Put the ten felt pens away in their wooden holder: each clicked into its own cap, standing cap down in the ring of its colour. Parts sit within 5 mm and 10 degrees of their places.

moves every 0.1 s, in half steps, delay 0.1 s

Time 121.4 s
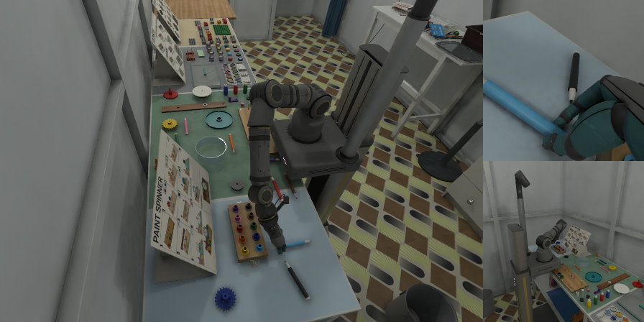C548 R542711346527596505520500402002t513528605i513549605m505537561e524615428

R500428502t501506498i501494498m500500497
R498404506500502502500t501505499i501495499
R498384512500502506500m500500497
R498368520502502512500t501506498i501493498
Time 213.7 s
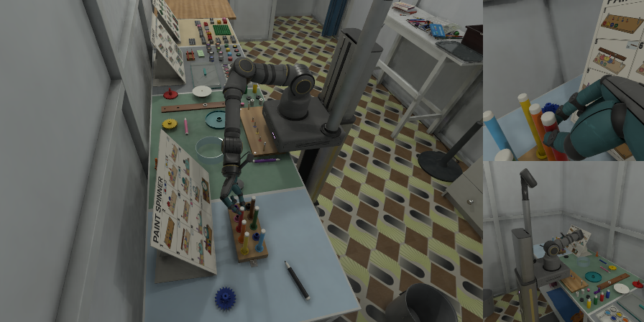C548 R506678361556555437427497432001t515530604i519550606m505538552e506626482

Rt500518493i500479490
R498500500t500513496i499485494
R498506500t500516494i497482492
R498514500t500513496i499485494
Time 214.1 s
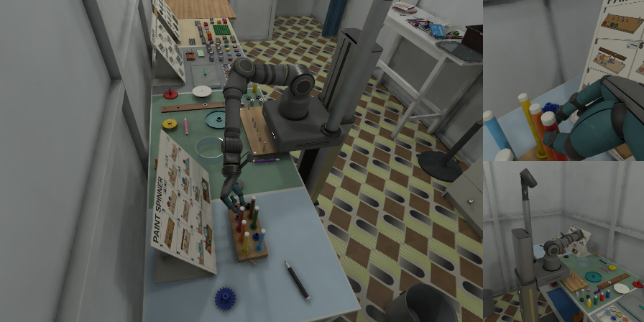C548 R506678361556555437427497432002t514530604i517550606m505538552e505626482

Rt501504499i503495499
R500508500500500498500t501500500i505501501
Rt501499499i504502500
R498500502i502502500
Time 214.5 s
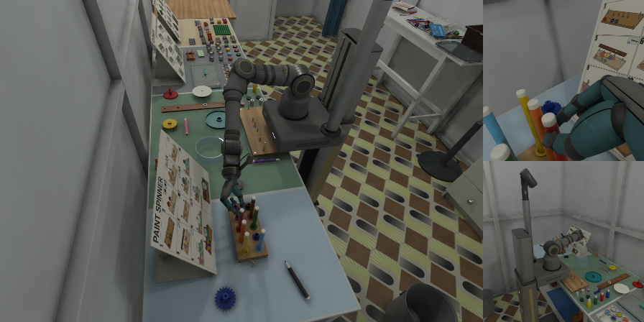C548 R506680361556554437427497432004t514528604i516551606m505538552e505627481

Rt500498499i501502499
Rt500494500i500506499m500499502
Rt499491501i497508500m500499505
Rt499493501i497506500
